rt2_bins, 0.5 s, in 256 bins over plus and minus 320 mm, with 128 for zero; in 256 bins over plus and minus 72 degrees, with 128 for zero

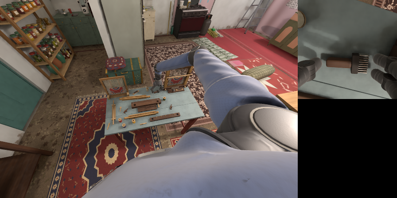R 857 -460 33, 0 0 -100, 1 -100 0, 91, tips 0 -58 177, 15 56 178, -15 56 178. Base. Head -23 53. Camera 127 -37 998, 54 -23 -81, -40 -92 0

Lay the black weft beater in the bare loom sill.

0 128 128 124 128 128 128 101 128 128 128 128 128 128 128 128 128 128 128 128 128 128
